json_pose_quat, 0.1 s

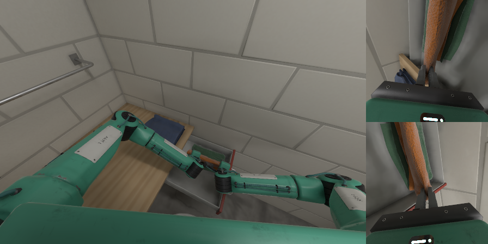R 467 -204 829, 67 -22 -71, 65 -29 70, 8. L 532 -34 825, 72 -2 -69, -66 30 -69, 9. Base. Camera 135 4 1552, 68 5 -73, 7 -100 0
{"right": {"position": [0.467, -0.204, 0.829], "rotation": [0.300, 0.767, 0.515, 0.236], "gripper": 0.008}, "left": {"position": [0.532, -0.034, 0.825], "rotation": [0.311, -0.543, 0.743, -0.239], "gripper": 0.009}, "base": [0.000, 0.000, 0.000]}

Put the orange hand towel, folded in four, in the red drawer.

{"right": {"position": [0.451, -0.196, 0.820], "rotation": [0.299, 0.768, 0.516, 0.234], "gripper": 0.004}, "left": {"position": [0.516, -0.027, 0.816], "rotation": [0.311, -0.542, 0.744, -0.237], "gripper": 0.005}}
